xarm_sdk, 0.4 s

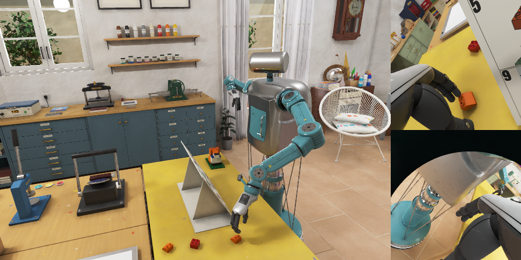R 102 -398 291, 1 0 -100, 0 100 0, 96, tips 15 -12 123, 21 106 124, 4 106 125. L 502 572 58, -2 -1 -100, -83 -55 2, 45, tips 15 -17 125, 21 -77 125, 4 -77 125. Base. Camera 853 1319 756, -22 -92 -33, -97 25 -5
right.set_servo_cartesian([102.2, -398.2, 290.6, 180.0, 0.4, -180.0])
right.set_gripper_position(850)
right.move_thumb(15.1, -12.0, 123.1)
right.move_index(21.2, 105.7, 124.2)
right.move_middle(4.1, 106.2, 125.3)
left.set_servo_cartesian([502.3, 572.3, 57.9, 178.7, 0.4, -56.6])
left.set_gripper_position(395)
left.move_thumb(15.2, -17.2, 124.8)
left.move_index(20.8, -76.6, 125.0)
left.move_middle(4.1, -76.9, 125.3)
base.move(0.0, 0.0, 0.0)

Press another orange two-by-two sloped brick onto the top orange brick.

right.set_servo_cartesian([102.3, -398.4, 290.5, 180.0, 0.3, -180.0])
right.move_thumb(15.0, -11.9, 123.1)
right.move_index(21.2, 105.6, 124.3)
left.set_servo_cartesian([528.2, 588.6, 51.8, 179.5, 0.3, -67.2])
left.set_gripper_position(398)
left.move_index(20.8, -76.7, 124.9)
left.move_middle(4.2, -76.7, 125.8)
base.move(0.0, -0.2, 0.0)
